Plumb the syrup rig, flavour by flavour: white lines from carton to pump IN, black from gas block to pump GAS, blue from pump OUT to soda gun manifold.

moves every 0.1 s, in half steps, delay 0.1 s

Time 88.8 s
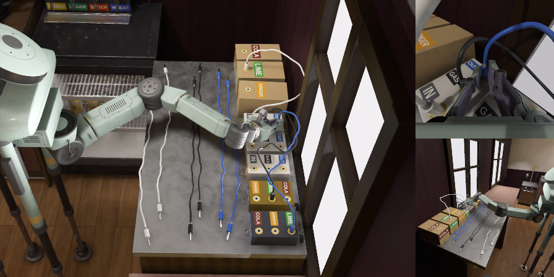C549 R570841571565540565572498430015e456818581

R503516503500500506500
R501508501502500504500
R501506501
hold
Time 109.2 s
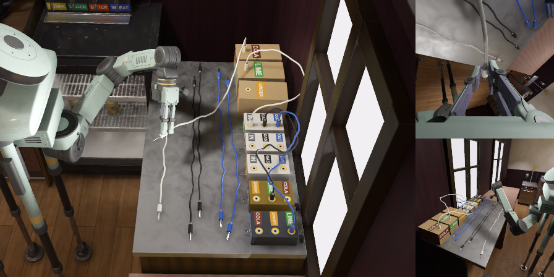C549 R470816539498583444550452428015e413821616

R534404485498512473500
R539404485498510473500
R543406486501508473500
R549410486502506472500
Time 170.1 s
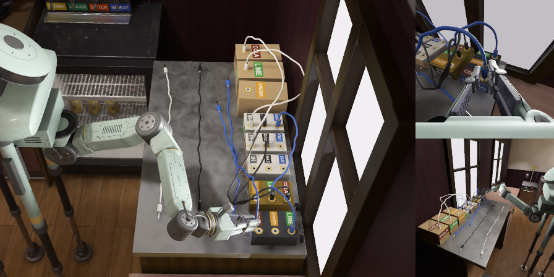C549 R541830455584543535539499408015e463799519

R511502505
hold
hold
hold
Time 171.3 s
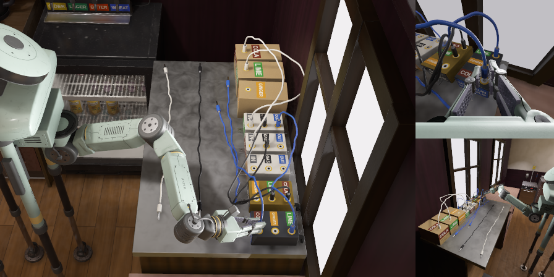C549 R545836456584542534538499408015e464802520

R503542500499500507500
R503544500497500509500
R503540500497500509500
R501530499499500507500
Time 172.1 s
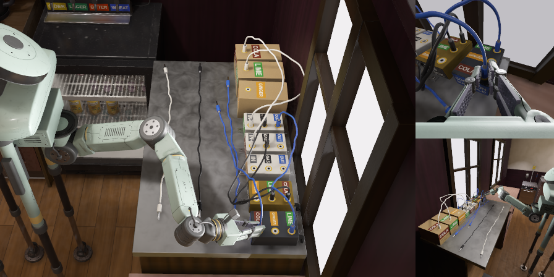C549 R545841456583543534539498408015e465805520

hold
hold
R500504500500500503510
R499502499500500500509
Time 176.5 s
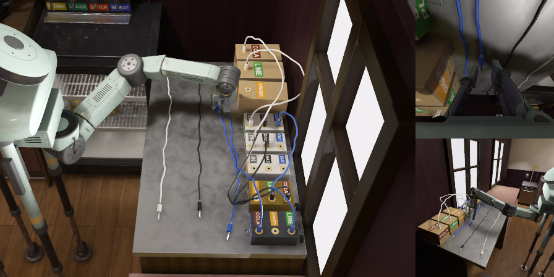C549 R517844601487589545402496481027e437802596

R503502511504502504500
R500500503501500501500
hold
hold
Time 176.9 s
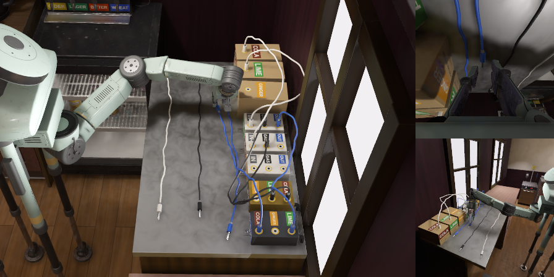C549 R518844604485587546402492483027e439803594

R501510499
R503520500
R503534500501502499500
R503542500
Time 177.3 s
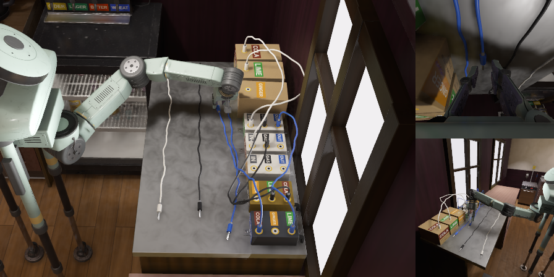C549 R518847603485587546402493483027e439804594

R503538500
R503530500
R500518500
R500510500
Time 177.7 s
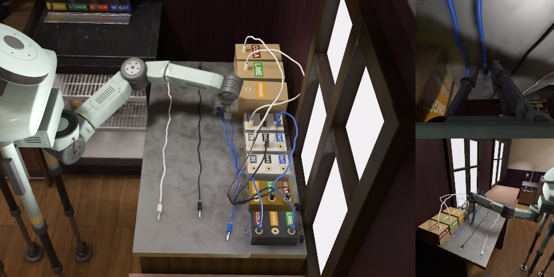C549 R518855603486587547402493484027e439807596

hold
hold
R500504500500500500473
hold
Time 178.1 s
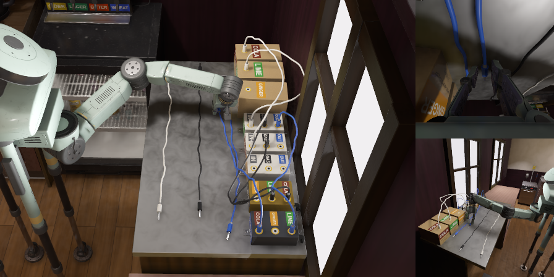C549 R518855604486587547402493484027e439808596

hold
hold
hold
hold
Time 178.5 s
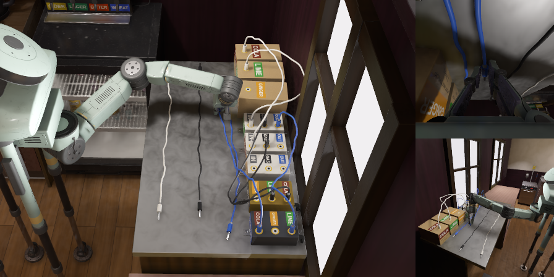C549 R518855603486587547402493484015e439808596

hold
hold
R503496500
R501490499500498497500
R500476497496496493500
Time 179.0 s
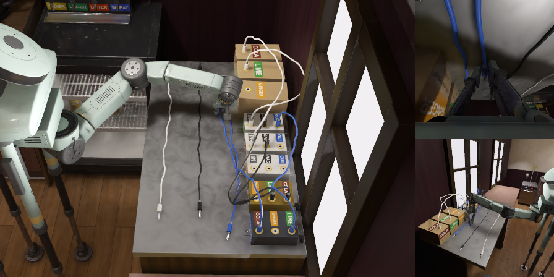C549 R518855604486587547402493484015e439807596

R501464496491492486500
R503454494488488481500
R501452493485486475500e474492519
R501452490484484474500
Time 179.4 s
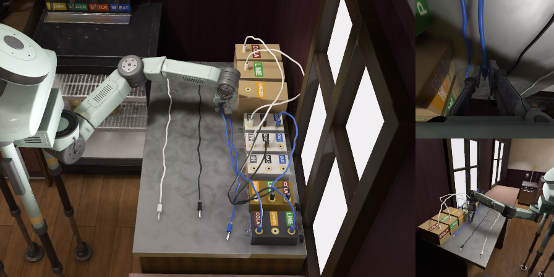C549 R519848603492591541403502478015e436805598

R501450490484482474500
R501450487484482474500
R501450487484482474500
R502448489484482474500
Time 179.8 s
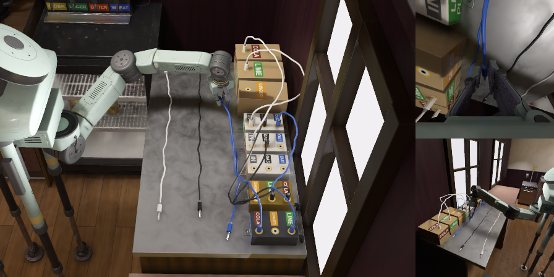C549 R519837600507595530408518464015e430803602

R502448486482482475500
R504450484482482475500
R502446486482480475500
R504444484481478477500
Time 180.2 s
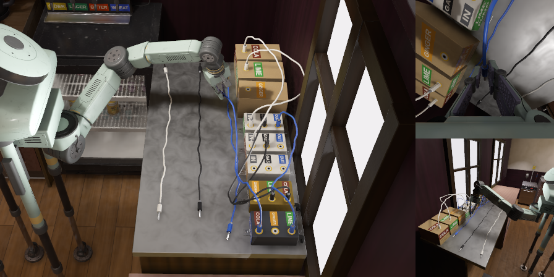C549 R519826597522595520419529449015e424801604

R505444483481478477500
R507444481482478478500
R507444481482478478500
R507440481482478478500
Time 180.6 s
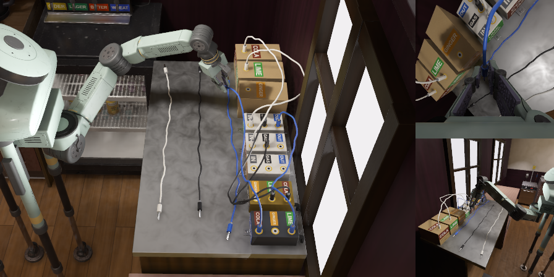C549 R520813593536593512435534432015e420798605

R508440480482478478500
R511438477481476479500
R511440477482476481500
R513438477482476481500e505490491
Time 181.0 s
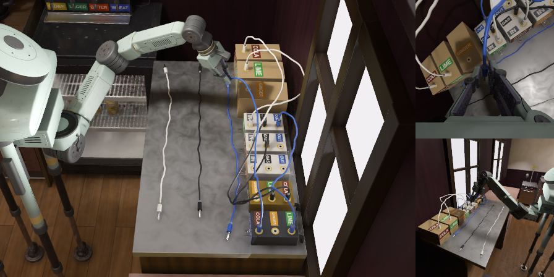C549 R522800589549587507454533418015e418795605

R515434476482474481500e521502489
R518438473482474481500e522496485
R520440470484474482500e525492479
R522438465485474483500e530490474
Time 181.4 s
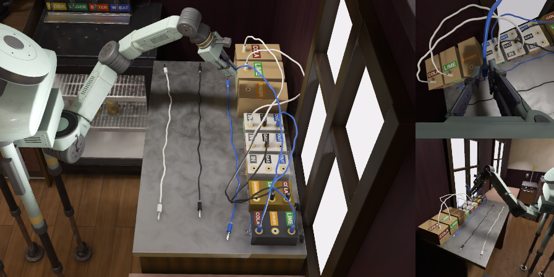C549 R525786584560580506475526407015e421793602

R526442464484474485500e530482468
R533448457485472483500e533478462
R537456449487470485500e544488456
R542468444487470485500e550494453
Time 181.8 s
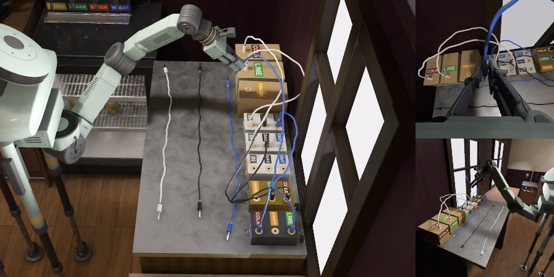C549 R531773575567573510497516401015e428790595

R548482441488470486500e552498448
R551496438490470488500e551500446
R550510435490468488500
R549522436491468489500
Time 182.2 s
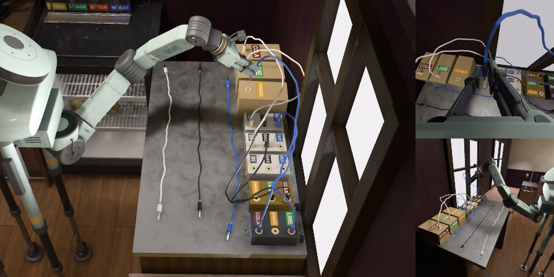C549 R541769562571568519521506402015e440789583

R548532438494468489500e551518441
R546544439495468490500e555528439
R545556441497466492500
R539564447500466492500
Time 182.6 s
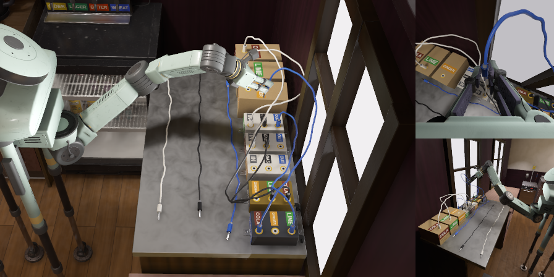C549 R552776549569564533545498411015e451791570

R534572449503466491500
R528578455505466494500
R524584460508466494500
R518588470511468494500
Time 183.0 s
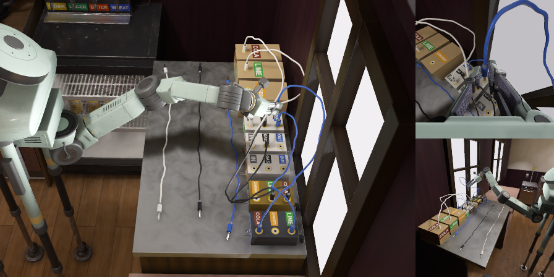C549 R560791538561560552566497425015e459796556

R512588481513470495500
R513590493513474495500
R517588502511480497500
R520582519507486498500e514534485
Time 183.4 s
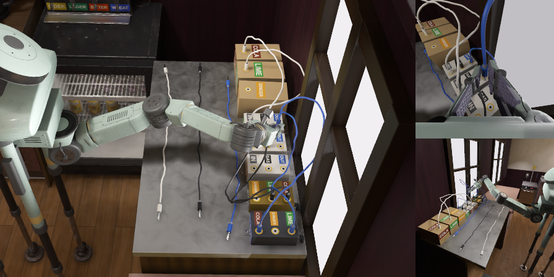C549 R563811533550551570581499442015e465805545

R525574532503492500500e506520500
R528558540501498501500
R528544543500500500500
R519528532
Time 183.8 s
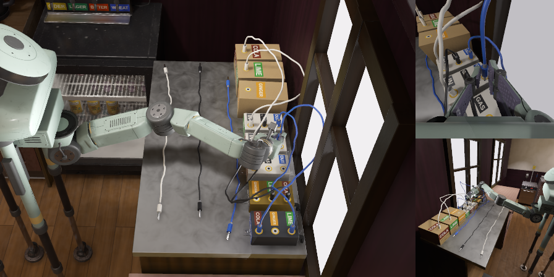C549 R569827539545548575586501448015e467811543

R511516521
R506506508
hold
hold
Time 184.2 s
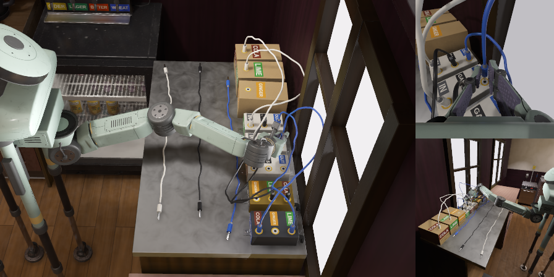C549 R572831544545548575585501448015e468814545

hold
R499504499501500499500
R497510497504500498500
R496516499504500498500
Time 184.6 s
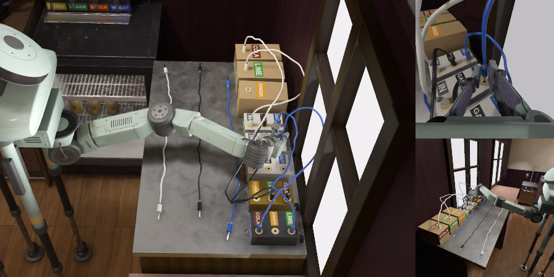C549 R571832544546548575585501448015e468814546

R497522500
R500528503
R501532501499500501500
R501536501496500502500
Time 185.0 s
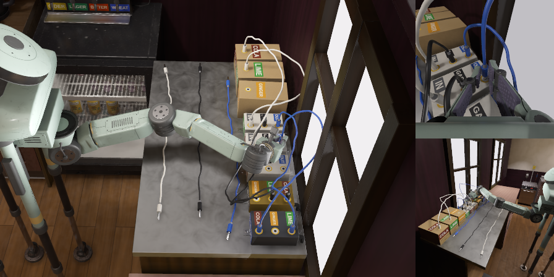C549 R571836544546546576585501448015e468816547

R501542501494500503500
R501546501493500504500
R501544501495500506500
R501532501
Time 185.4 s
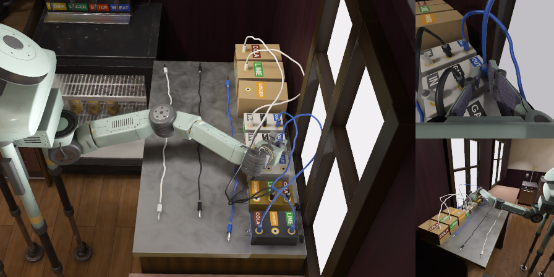C549 R571841544546547575585499448015e468818548

R501528501497500506500
R501518501499500504500
R500510500502498504500
R500508500
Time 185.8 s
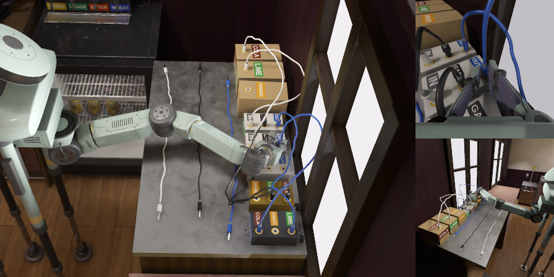C549 R571841544547547575585499448015e468818549

R500508500500500503500
hold
hold
R500506500501500501510
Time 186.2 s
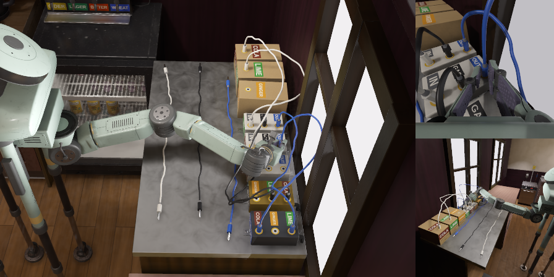C549 R571841544546547575585500448015e468818548

R499504499501500501509e499490499
R497498494500500500500e497484497
R494492486e497482494
R485478472
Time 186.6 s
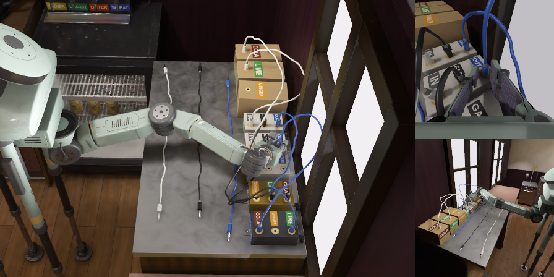C549 R571841543546547575585500448024e468816548

R475462460
R465446453
R458434455
R451422462
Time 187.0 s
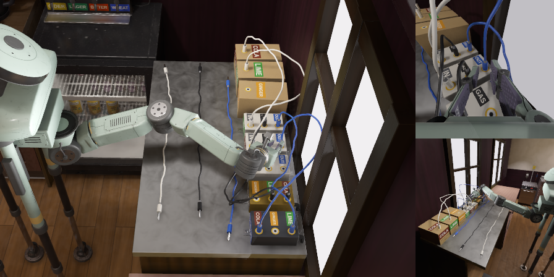C549 R565831534547547575585500447024e467811546

R447420469500502503500
R444428475500506508500
R443442482502510513500
R442458489503516520500
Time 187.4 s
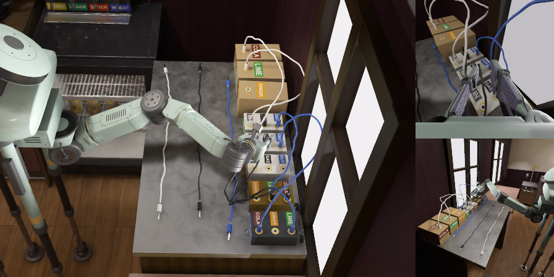C549 R553815528548548574583503444024e463801547

R443476502502520524503
R445488517501522528500
R444494533502524530500
R446498543501526528500
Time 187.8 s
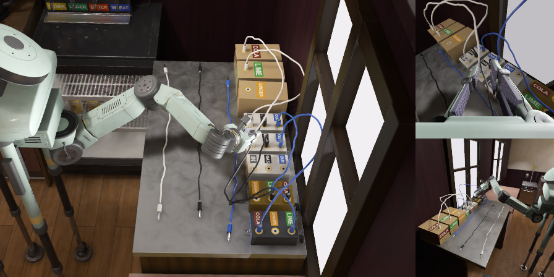C549 R540810529550555567571518432024e458794557

R446502551501526528500
R449504554501526528500
R452506557502526530500
R454508561502526530500
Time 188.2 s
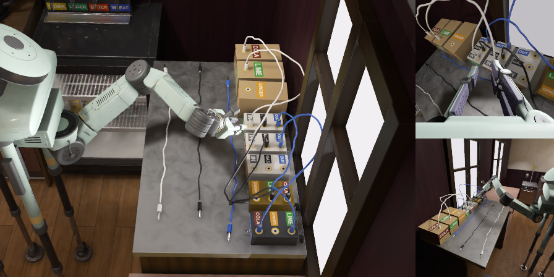C549 R529810539550565557551532420027e449792574

R455508562501524528500e457514566
R456508561501524528500
R457510564501526528500
R457510564501526528500
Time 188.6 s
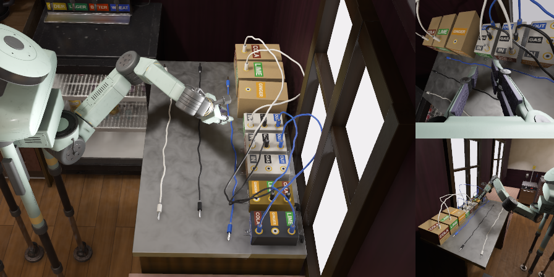C549 R519812553546574549527541413027e439794589

R457512566501526528500
R457512566502526527500
R457512566502526527500
R458512568502526527500e443500537
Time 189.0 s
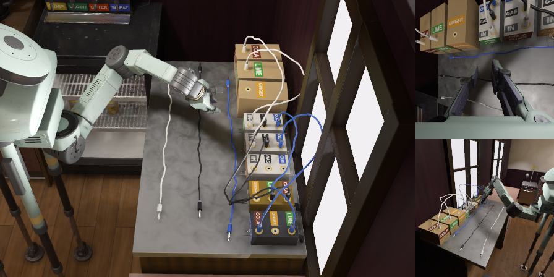C549 R509815567540582541500545411027e427797600

R458512571502526527500e439494533
R457514572502526527500
R457516572501526525500
R456516576502528527500e438496522
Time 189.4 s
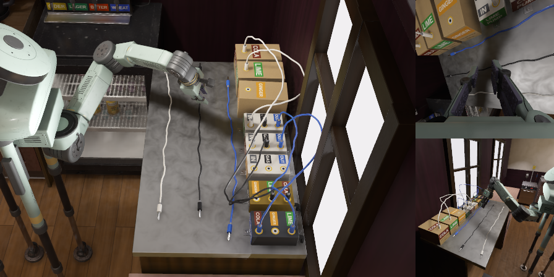C549 R500817582530589535473543414027e415798608

R457514575502528527500e442488514
R456514576502526527500
R456520579502528527500
R456522582504528525500e455504513
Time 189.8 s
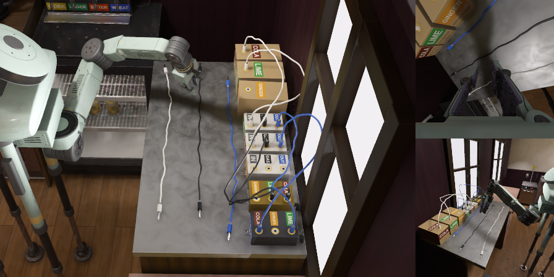C549 R490821599519593531448536423027e403799613

R457520580504528525500e452488504
R457518580504528525500e461494504
R457522583504528525500
R457526586504528525500
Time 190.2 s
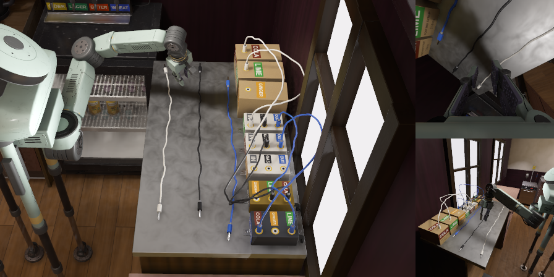C549 R481825617508595530427526437027e394799615

R456526588504528525500
R456528590505528524500
R457530589505528524500
R459536590505528524500
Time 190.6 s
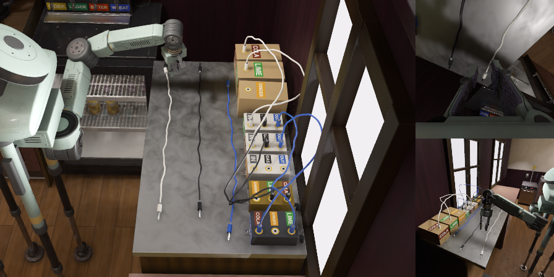C549 R471832636497595532412512455027e388802617

R463540589506528522500
R467540582505526521500
R472538570505522518500
R482528549505516513500
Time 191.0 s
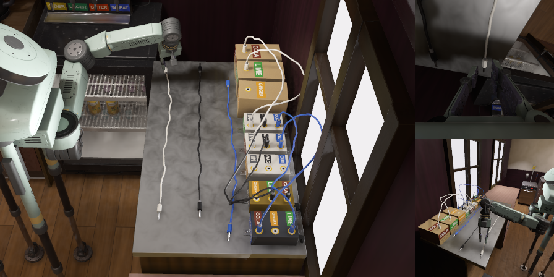C549 R463840655488592536404497474027e384805618

R490518529504510507500
R496510513
hold
R501500499500500500500
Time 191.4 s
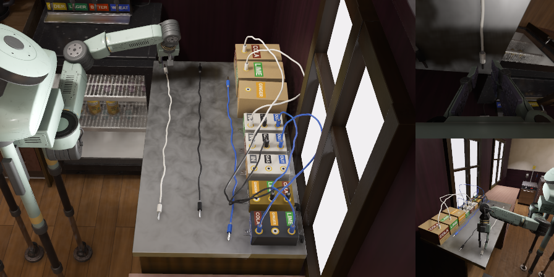C549 R461844661486591539402493480027e383806619

R501498499
hold
R500502500
R500510500502500504500
R501520501504500507500
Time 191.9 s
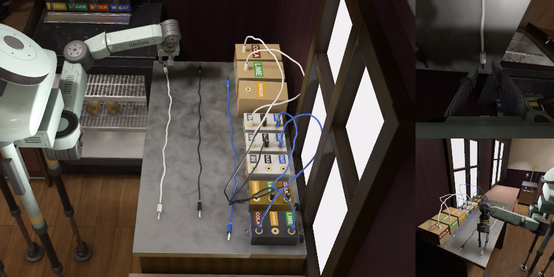C549 R461844660485591539402493480027e383806619

R504534501507500510500
R506544500507502513500
R503542500506502511500
R503532500504500507500
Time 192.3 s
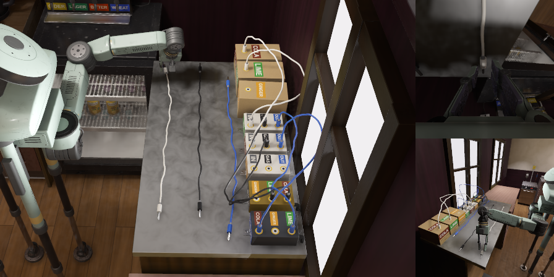C549 R462850661479588543403487480027e386808619

R500518500
R500510500
R500504500
hold
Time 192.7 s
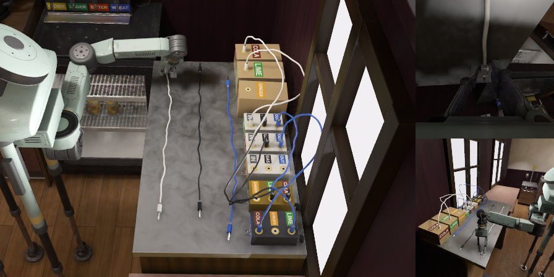C549 R462855661476586545403484479027e387810619

R500500500500500500473
hold
hold
hold
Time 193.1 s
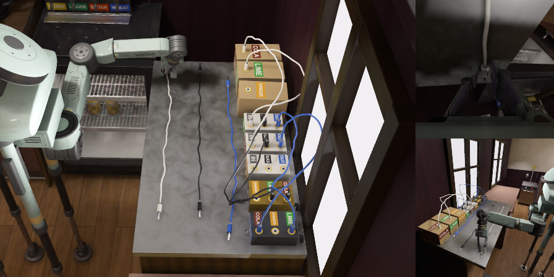C549 R462856661476586545403484479023e387810619

hold
hold
hold
hold
